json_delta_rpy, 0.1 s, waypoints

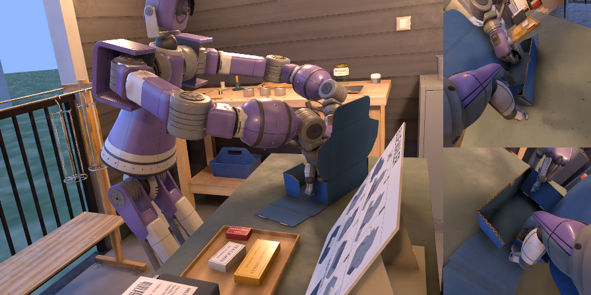R 542 -117 12, -8 -24 -97, 28 93 -25, 0, tips 20 33 107, 21 48 102, 6 45 62, -10 43 56. L 549 88 49, 3 -4 -100, -17 98 -5, 45, tips 15 -7 125, 15 -92 125, 7 -42 69, -10 -40 66. Base. Camera 763 -1093 468, -43 86 -28, 90 41 -11

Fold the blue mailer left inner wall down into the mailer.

{"right": {"position": {"x": 0.0, "y": 0.0, "z": -6.0}, "rotation": {"roll": -0.2, "pitch": 0.2, "yaw": 1.0}, "thumb": {"thumb_x": -0.5, "thumb_y": 19.3, "thumb_z": -10.7}, "index": {"index_x": 2.0, "index_y": -12.0, "index_z": -4.7}, "middle": {"middle_x": 0.0, "middle_y": 0.0, "middle_z": -0.1}, "ring": {"ring_x": 0.0, "ring_y": 0.1, "ring_z": 0.0}}, "left": {"position": {"x": 1.8, "y": 0.8, "z": -4.0}, "rotation": {"roll": 0.4, "pitch": 0.8, "yaw": 0.0}, "grip": 0.48, "thumb": {"thumb_x": 0.1, "thumb_y": 1.2, "thumb_z": -0.1}, "index": {"index_x": 0.0, "index_y": 1.8, "index_z": 0.5}, "middle": {"middle_x": -1.0, "middle_y": -1.1, "middle_z": 5.9}, "ring": {"ring_x": 0.0, "ring_y": -0.9, "ring_z": -1.3}}, "base": {"forward": 0.7, "left": 0.4, "turn_left": 0.0}}
